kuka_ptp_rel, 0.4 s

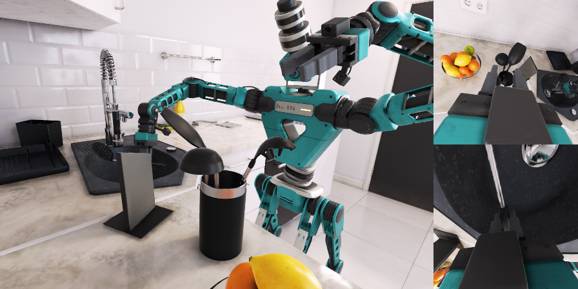R joints 110 60 -124 87 -74 60 -108, 518 -355 935, 19 17 -97, -76 -59 -26, 18. L joints 145 66 -108 116 -94 57 -130, 494 232 1293, 85 -27 -45, -22 -96 15, 36. Torso joints 202. Camera 896 473 1279, -64 -71 -28, -75 66 3

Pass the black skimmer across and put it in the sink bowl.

R: PTP_REL {A1 -11.83, A2 -0.34, A3 0.47, A4 -5.06, A5 -1.43, A6 -0.12, A7 19.44}
R: GRIP(0.0)
L: PTP_REL {A1 1.49, A2 13.21, A3 -0.81, A4 -1.13, A5 -0.53, A6 1.17, A7 -16.79}
SET_torso({t1 1.3})
